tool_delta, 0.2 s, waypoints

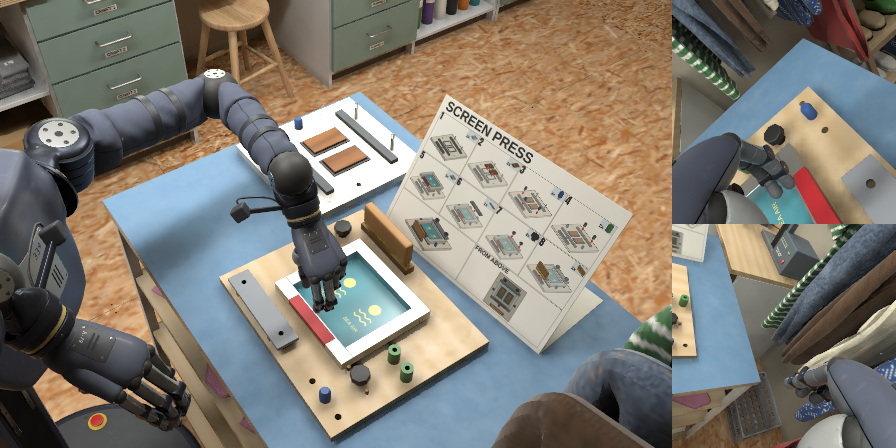R -236 734 425, 0 100 0, 99 0 -15, 96, tips 15 -12 123, 21 106 124, 4 106 125, -13 107 122, -28 104 102. L -37 977 762, 0 100 1, -48 -1 88, 41, tips 15 -19 125, 23 -75 126, 7 -75 126, -10 -40 66, -21 -39 59. Base. Camera 1933, 0 72 69, 100 0 0

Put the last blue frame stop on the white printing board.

R499500500t500500500 L515451500500500500500t500501500i501500500m500500500r500500499l501501498 B500500500
